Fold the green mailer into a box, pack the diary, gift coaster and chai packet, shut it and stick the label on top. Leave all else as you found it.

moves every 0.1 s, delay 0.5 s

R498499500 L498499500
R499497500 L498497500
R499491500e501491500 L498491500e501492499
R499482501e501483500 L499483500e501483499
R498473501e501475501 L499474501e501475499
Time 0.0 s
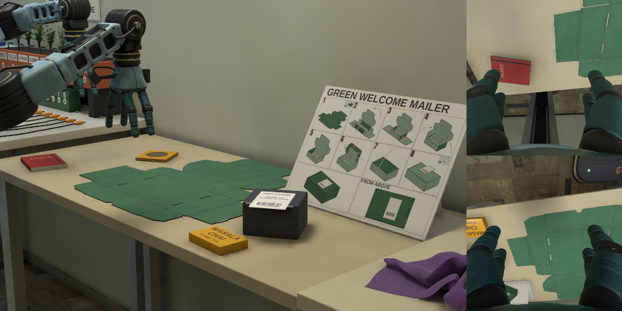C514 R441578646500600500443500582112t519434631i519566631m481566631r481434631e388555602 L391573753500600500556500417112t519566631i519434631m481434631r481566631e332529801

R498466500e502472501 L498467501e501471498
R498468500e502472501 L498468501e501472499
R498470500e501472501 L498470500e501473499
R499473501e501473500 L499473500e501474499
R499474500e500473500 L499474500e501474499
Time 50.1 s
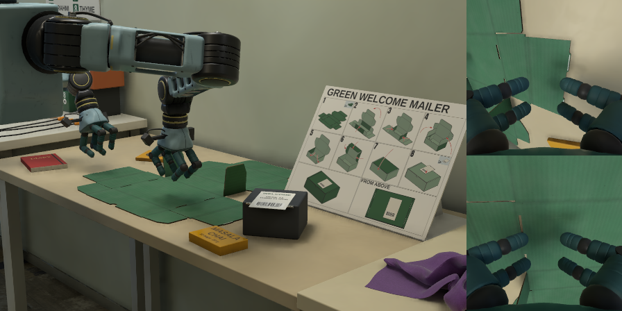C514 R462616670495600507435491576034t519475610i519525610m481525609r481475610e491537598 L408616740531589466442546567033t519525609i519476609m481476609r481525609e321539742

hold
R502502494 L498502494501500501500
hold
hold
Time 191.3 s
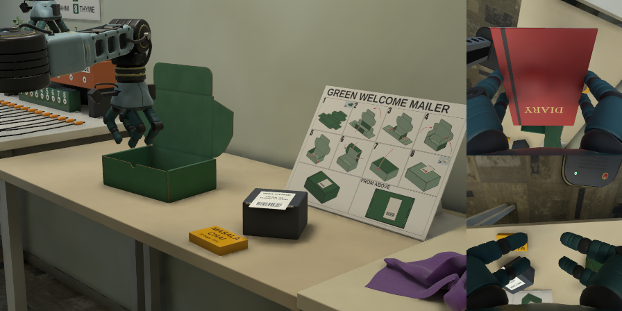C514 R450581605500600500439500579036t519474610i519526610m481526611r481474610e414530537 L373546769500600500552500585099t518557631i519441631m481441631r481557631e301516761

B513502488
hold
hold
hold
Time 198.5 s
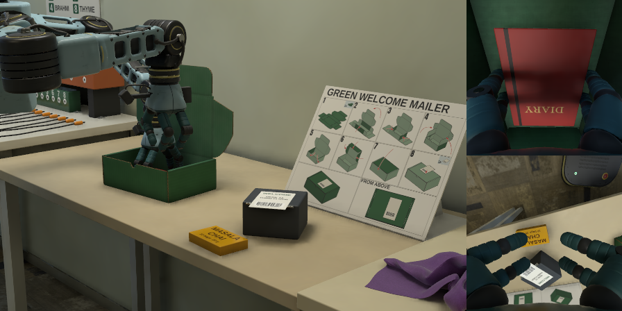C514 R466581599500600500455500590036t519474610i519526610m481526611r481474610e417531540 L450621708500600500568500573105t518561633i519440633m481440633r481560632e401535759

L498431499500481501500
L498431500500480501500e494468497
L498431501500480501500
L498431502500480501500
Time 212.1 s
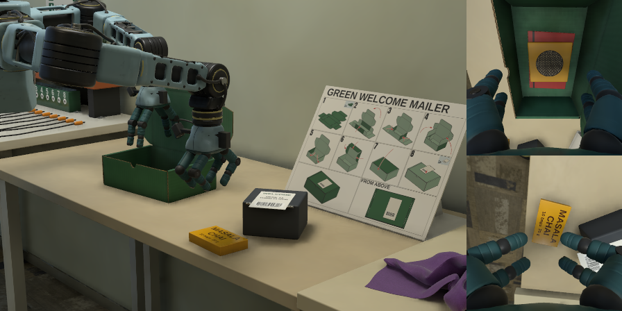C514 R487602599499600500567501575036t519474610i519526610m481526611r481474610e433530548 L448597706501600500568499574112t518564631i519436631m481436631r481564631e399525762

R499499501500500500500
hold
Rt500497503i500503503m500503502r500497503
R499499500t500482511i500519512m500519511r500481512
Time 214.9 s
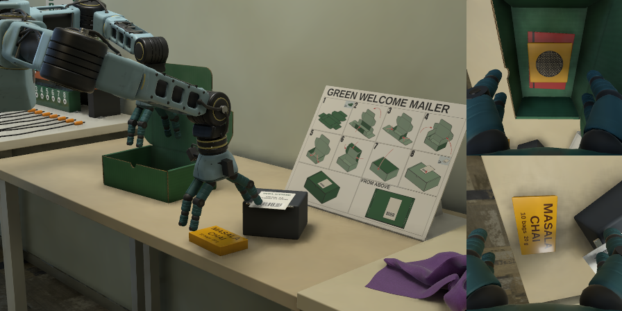C514 R492614600510599507580488559112t518421622i519582621m481582621r481421622e434531549 L448597706500600500568500574112t518564631i519436631m481435631r481565631e399524762

R498500498m500489506
R498500498i500490505
R498500499
R498500499i500492505
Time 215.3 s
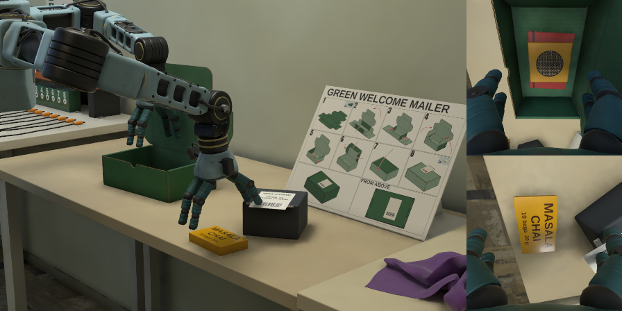C514 R492614600509599506580489559112t518421622i519581621m481581621r481421622e434531549 L448597706500600500568500574112t518564631i519436631m481435631r481565631e399524762

R498498499498500503500t500499499i500494504m500492504r500499499
R498494499496500505500
R499489500495500507500i500495503m500494504
R499486500494499508500i500497502m500496503r500499500
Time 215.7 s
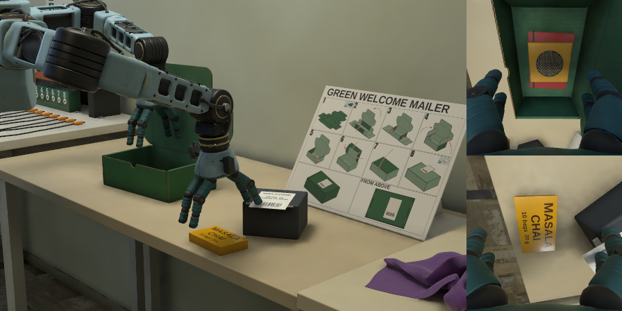C514 R492613600508600506580490560112t518421622i519579622m481580622r481421622e434531549 L448597706500600500568500574112t518564631i519436631m481435631r481565631e399524762

R499487501495499507500i500499500m500498501
R499491501i500505497m500504497
Ri500506496m500507496
Rm500507496
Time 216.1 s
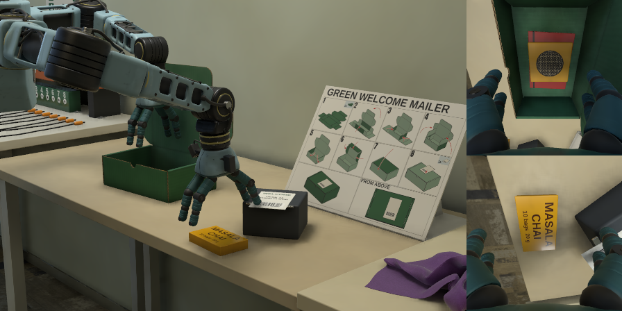C514 R492612600506600505580492560112t518420622i519577624m481577624r481420622e435531549 L448597706500600500568500574112t518564631i519436631m481435631r481565631e399524762

hold
Ri500502499
hold
hold
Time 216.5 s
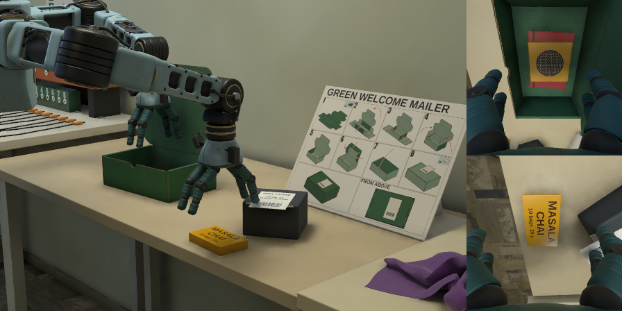C514 R492608599498600499580502561112t518420622i519576624m481575625r481419622e438530552 L448597706500600500568500574112t518564631i519436631m481435631r481565631e399524762

R498499502
hold
hold
hold
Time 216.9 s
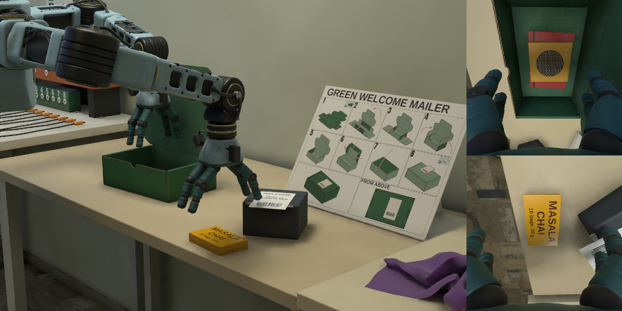C514 R492608599498600499580502561112t518420622i519580622m481580622r481419622e438530552 L448597706500600500568500574112t518564631i519436631m481435631r481565631e399524762

R496499501t500504504i500495504m500495504r500505504
R494499501t500511508i500488508m500488508r500513508
R493499501i500487508m500487508r500513508
R493499500t500513506i500487506m500486506r500513506
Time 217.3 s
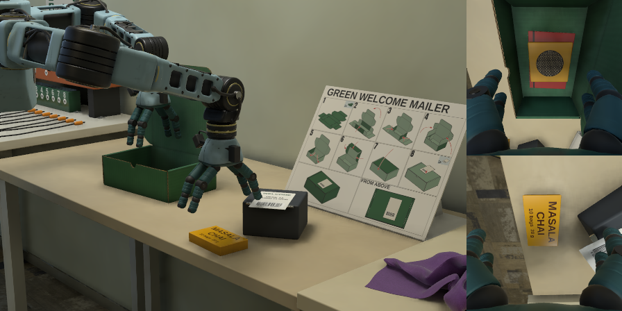C514 R492608600498600499580502561112t518420622i519581622m481580622r481419622e438530552 L448597706500600500568500574112t518564631i519436631m481435631r481565631e399524762

R493500501t500513503i500487503m500487503r500512503
R493500501t500512502i500489502m500489502r500511502
R493500501t500506501m500494501r500507501
R493499501t500504500i500494500m500495500r500506500
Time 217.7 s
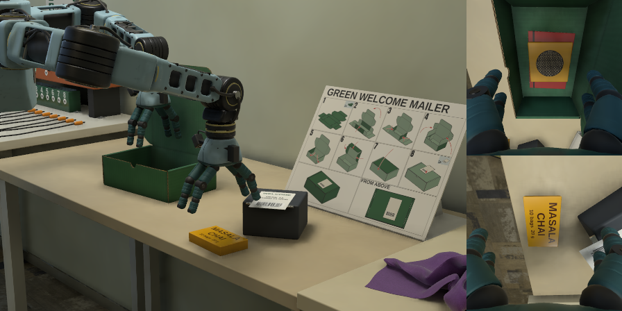C514 R491608600498600499580502560112t518423625i519577625m481577625r481423625e438530552 L448597706500600500568500574112t518564631i519436631m481435631r481565631e399524762

R493499501t500504501i500492502m500493502r500507502
R493499501t500502500i500498500m500498500r500502500
Rt500506501i500490502m500491502r500510502
Rt500499499i500501499m500502499r500498499
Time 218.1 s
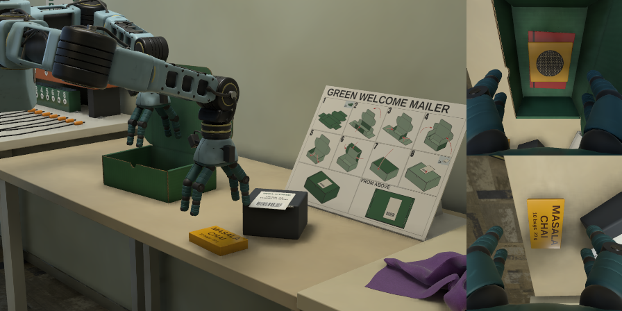C514 R489608600498600499580502560106t518440631i519562631m481561631r481438631e437530551 L448597706500600500568500574112t518564631i519436631m481435631r481565631e399524762

Rt500505501i500492501m500493501r500508501
Rt500497500i500505499m500504499r500496499
Rt500498500i500504499m500503499
R499502500t500497499
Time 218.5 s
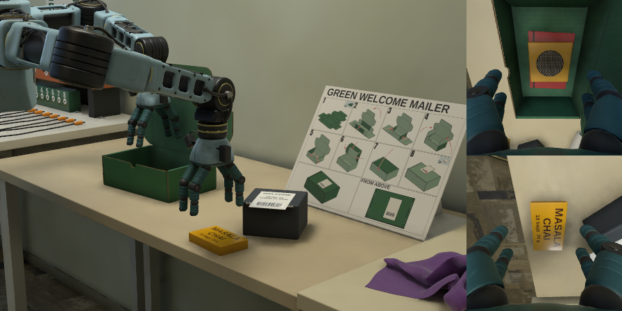C514 R487608600498600499580502560094t518444632i519555632m481555632r481445632e436530550 L448597706500600500568500574112t518564631i519436631m481435631r481565631e399524762

R499513500r500497499
R499525500
R499533501e509505508
R499535500e510505509
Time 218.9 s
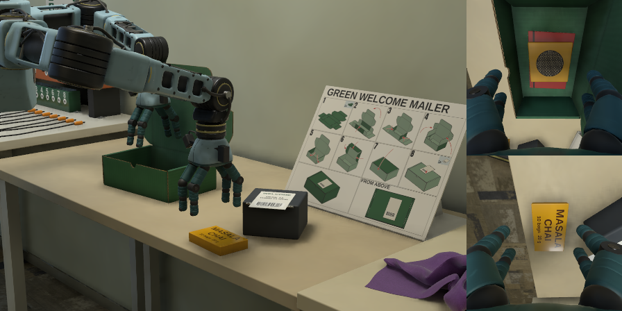C514 R487608600498600499580502560087t518447632i519551632m481552633r481449632e435530550 L448597706500600500568500574112t518564631i519436631m481435631r481565631e399524762

R499531501
R499525501
R500520501
R500516502
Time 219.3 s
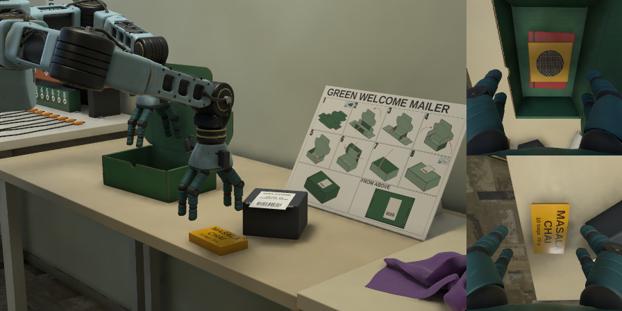C514 R487612600498600499580503561095t518444631i519556631m481556631r481444631e436531551 L448597706500600500568500574112t518564631i519436631m481435631r481565631e399524762

R500511501
hold
hold
hold
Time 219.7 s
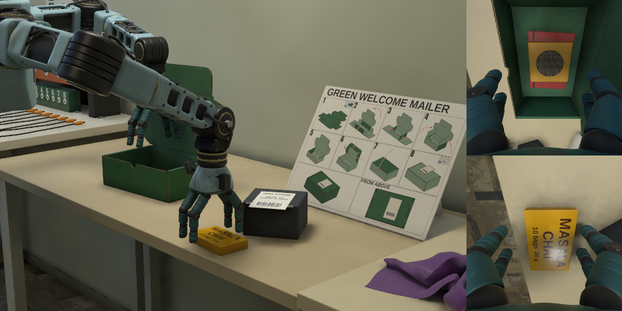C514 R487624600498600499580503560096t518444631i519556631m481556631r481444631e440534554 L448597706500600500568500574112t518564631i519436631m481435631r481565631e399524762

hold
Rt500512500i500488500m500488500r500512500 L479495511
Ri500487500 L459490522
Rt500511500i500487500m500488500r500512500 L443486531
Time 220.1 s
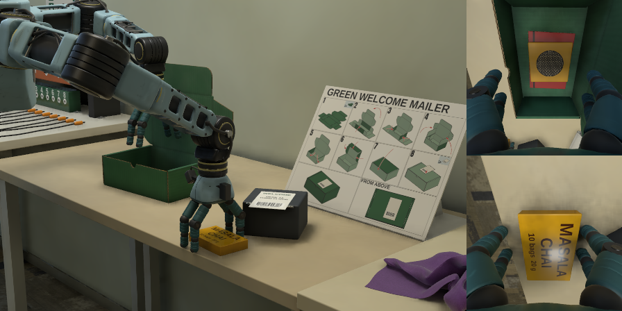C514 R487627601499600499580502560096t518444631i519556631m481556631r481444631e441534555 L448597706500600500568500574112t518564631i519436631m481435631r481565631e399524762

Rt500511500i500487501m500487501r500512500 L439486533
Rt500512500i500486501m500486501r500512500 L440486535
Rt500512500i500487501m500487501r500512500 L443486538e432496528
Rt500499500i500499500m500493500r500505500 L449485544
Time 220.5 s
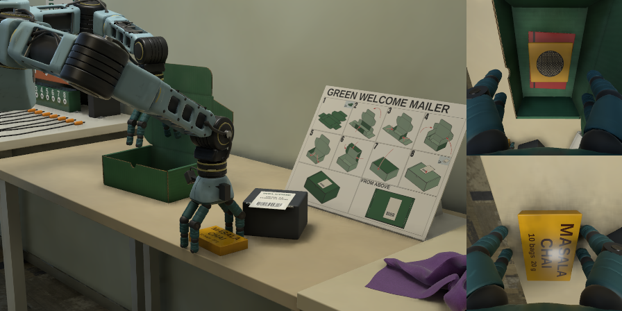C514 R488627601499600499580501560093t518446631i519555631m481555631r481445631e441534555 L447597706500600500568500574112t518564631i519436631m481435631r481565631e398524763

Rt500503499i500493500r500505499 L454485550
Rt500510498i500482499m500483499r500514498 L461486556
R498498499t500517497i500472497m500473497r500524495 L467487560
R496479499t500517497i500470496m500471497r500525495 L473487562
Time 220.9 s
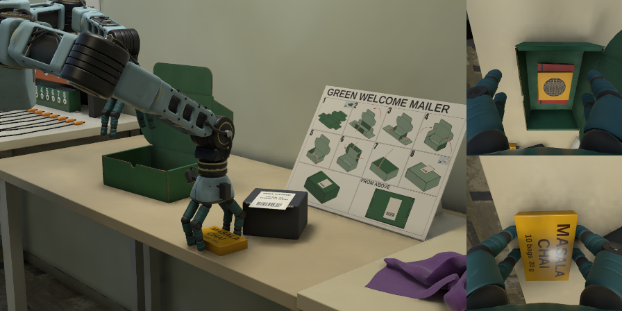C514 R488627601499600500580501561067t519461631i519545631m481546631r481460631e441534555 L427592717502600500568499574112t518564631i519436631m481435631r481565631e379522776

R495457500 L476487564
R491441507499501500500 L477487565
R486441517499503500500i500473496 L477488562
R479455534499504501500 L483491544
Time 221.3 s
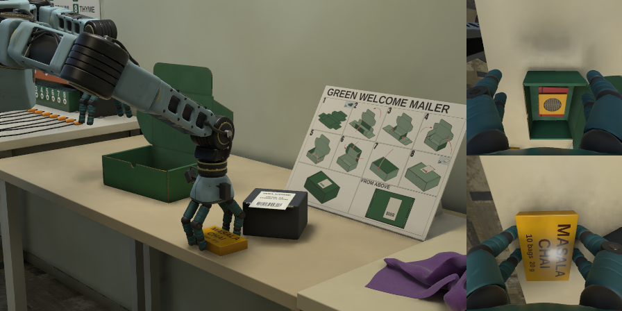C514 R488627601499600500580501561066t519463631i519544631m481545631r481463631e441534555 L411587734502600499568499574112t518564631i519436631m481435631r481565631e352523782

R475470548500505501500e515492512 L490496524
R472481558500505501500 L497499508
R472485560500505501500
R470485561500505500500
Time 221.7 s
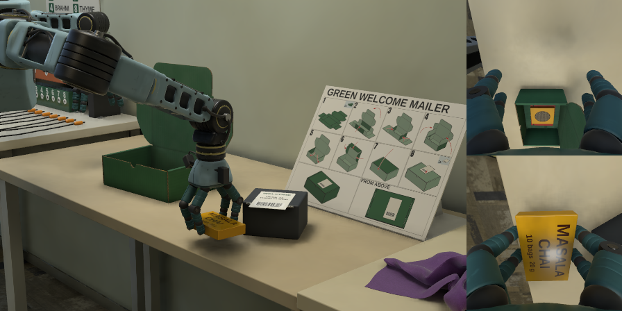C514 R486616601499600499580502560063t519464631i519542631m481543631r481464631e437532551 L403583755501600499568500573112t518564631i519436631m481435631r481565631e330528779

R470485561501505500500
R469485562501505500500e530495540
R470486562501505501500e528493545
R471485561501505500500
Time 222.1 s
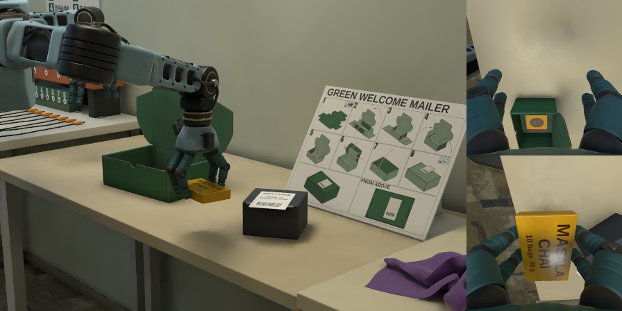C514 R479604616499600499583502556063t519464631i519542631m481543631r481464631e440529554 L399581767500600499568500574112t518564631i519436631m481435631r481565631e323530777

R471486561501505500500
R470485561501505500500
R470485561501506500500
R470485561501506501500e511495562
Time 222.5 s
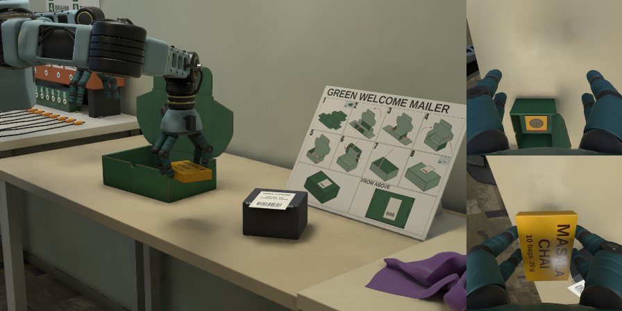C514 R468598640498600498586502550063t519464631i519542631m481543631r481464631e453527570 L399581767500600500568500574112t518564631i519436631m481435631r481565631e323530777

R471485561501505500500e506493564
R471486561501505500500
R472486557501505500500
R480490540
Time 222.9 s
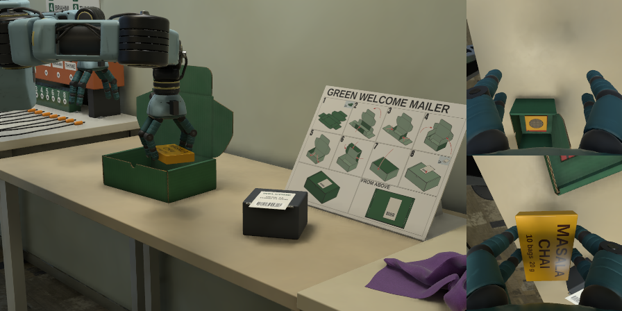C514 R459594658498600498589502545063t519464631i519542631m481543631r481464631e459526584 L399581767500600500568500574112t518564631i519436631m481435631r481565631e323530777

R489495520
hold
hold
hold
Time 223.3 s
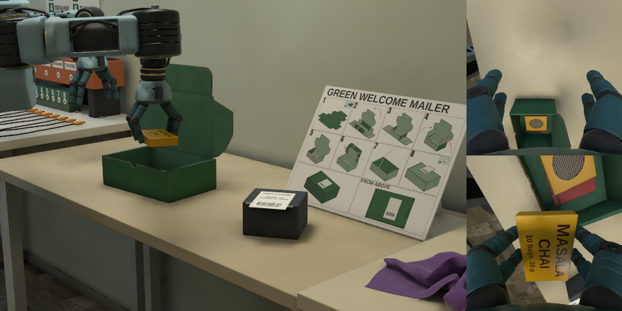C514 R450589679498600498592503540063t519464631i519542631m481543631r481464631e462524605 L399581767500600500568500574112t518564631i519436631m481435631r481565631e323530777

hold
hold
R500499498
R501499497
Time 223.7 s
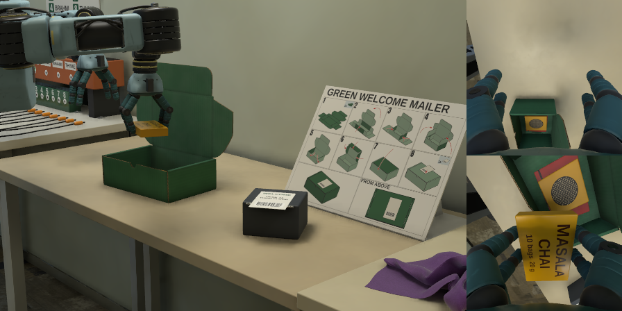C514 R445587690498600498593503537063t519464631i519542631m481543631r481464631e461524616 L399581767500600500568500574112t518564631i519436631m481435631r481565631e323530777

hold
hold
hold
R499500499
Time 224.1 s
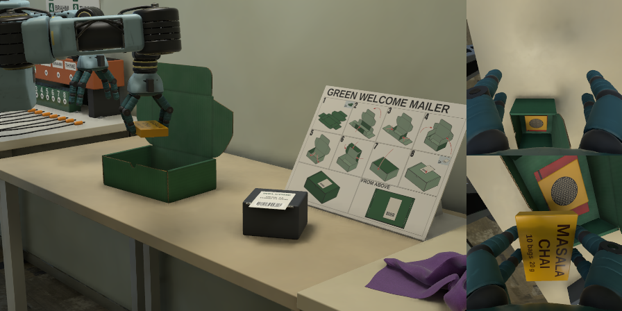C514 R445587690498600499593503537063t519464631i519542631m481543631r481464631e461524616 L399581767500600500568500574112t518564631i519436631m481435631r481565631e323530777

hold
B500498504
B500493514
B500484530
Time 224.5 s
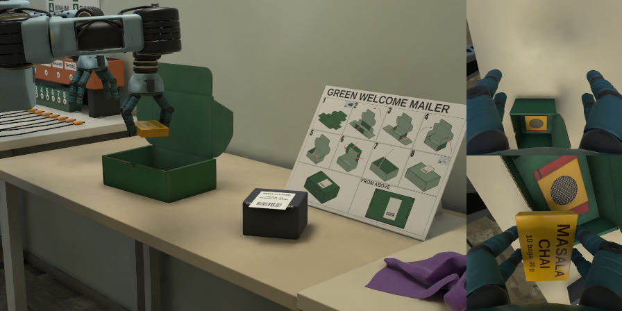C514 R445587690498600499593503537063t519464631i519542631m481543631r481464631e461524615 L399581767500600500568500574112t518564631i519436631m481435631r481565631e323530777

B500476546
B501469559
B501465568
B502462573
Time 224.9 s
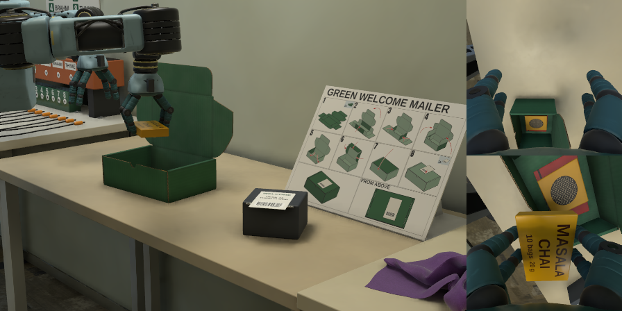C514 R445587690498600499593503537063t519464631i519542631m481543631r481464631e462524616 L398581767500600500567500574112t518564631i519436631m481435631r481565631e322530776

B502462574
B502463572
B501467565
B501473554
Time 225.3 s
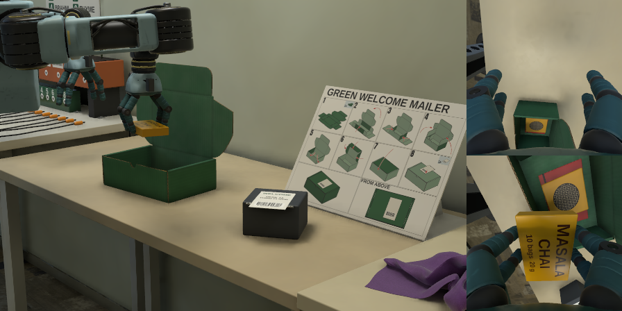C514 R443587692498600499588502548063t519464631i519542631m481543631r481464631e468524620 L388581763500600500558500581112t518564631i519436631m481435631r481565631e312530764

B500480540
B500488524
hold
hold
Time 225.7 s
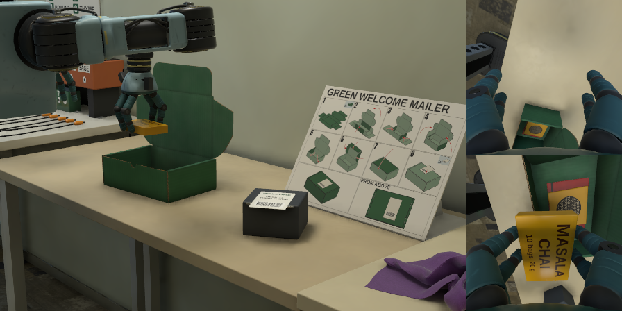C514 R440587696498600498576503565063t519464631i519542631m481543631r481464631e479524630 L372581754500600500540500592112t518564631i519436631m481435631r481565631e297530739

hold
hold
hold
hold
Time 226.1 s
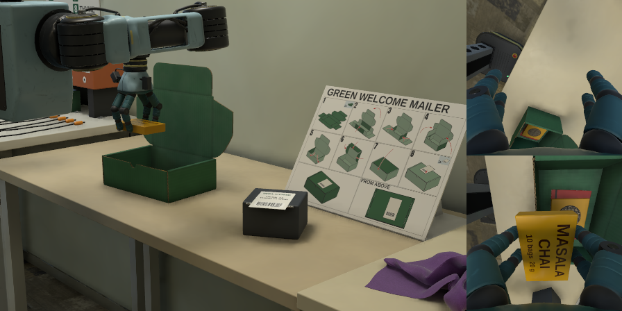C514 R438587697498600498568503574063t519464631i519542631m481543631r481464631e484524638 L363581746500600500529500596112t519564631i519436631m481435631r481565631e290530723

hold
hold
R510511507
R520523514501500499500
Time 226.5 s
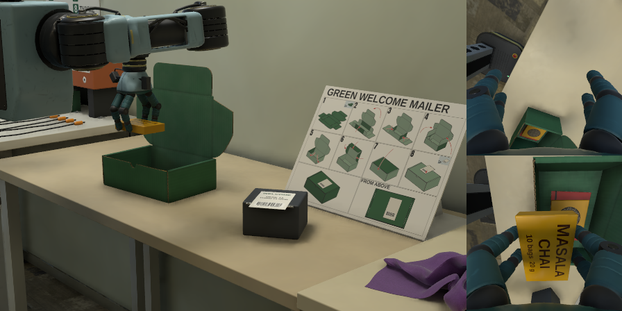C514 R437587698499600498567503574063t519464631i519542631m481543631r481464631e484524638 L362581747500600500529500596112t519564631i519436631m481435631r481565631e290530723

R528533520502500499500
R528534521
R520524515502500499500
R510512507
